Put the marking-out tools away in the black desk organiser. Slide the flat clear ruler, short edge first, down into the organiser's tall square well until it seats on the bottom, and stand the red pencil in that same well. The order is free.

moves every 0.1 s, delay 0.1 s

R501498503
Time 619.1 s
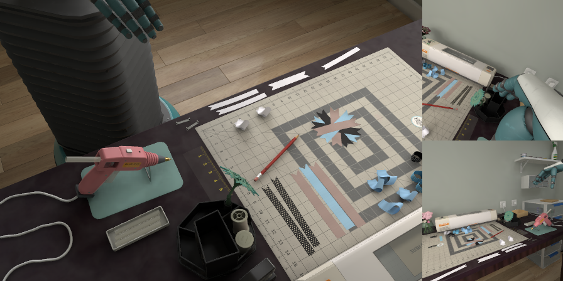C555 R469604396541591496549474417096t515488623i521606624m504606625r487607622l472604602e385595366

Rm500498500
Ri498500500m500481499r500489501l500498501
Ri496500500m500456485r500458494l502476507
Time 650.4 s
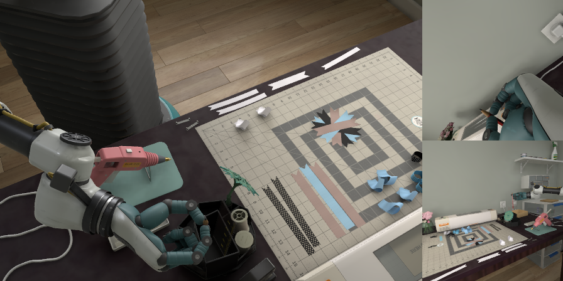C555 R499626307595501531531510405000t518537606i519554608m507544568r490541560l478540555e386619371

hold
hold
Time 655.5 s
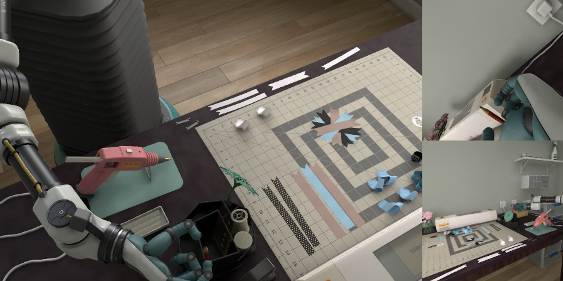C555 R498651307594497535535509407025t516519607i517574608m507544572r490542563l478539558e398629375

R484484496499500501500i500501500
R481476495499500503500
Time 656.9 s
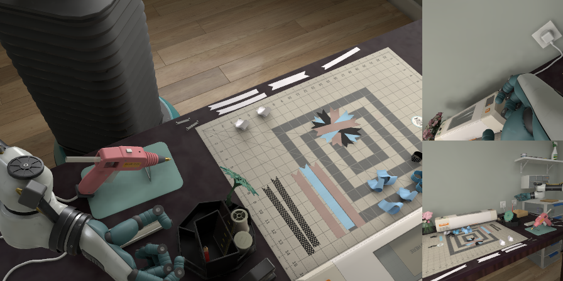C555 R488631303593512536535509407026t516518607i516576608m507544574r490540566l479539560e382610369

hold
hold
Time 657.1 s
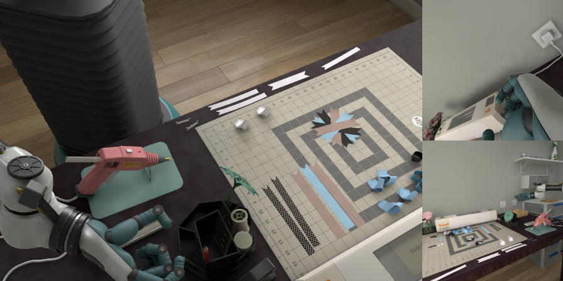C555 R488631303593512536535509407026t516518607i516576608m507544574r490540566l479539560e382610369

hold
hold
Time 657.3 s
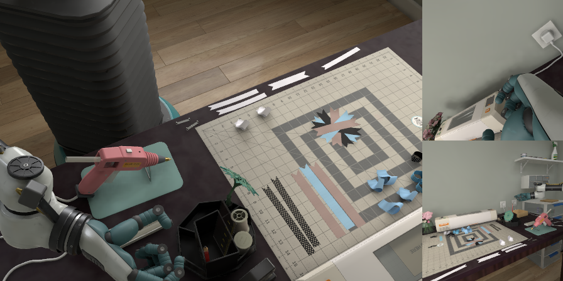C555 R488631303593512536535509407026t516518607i516576608m507544574r490540566l479539560e382610369

done
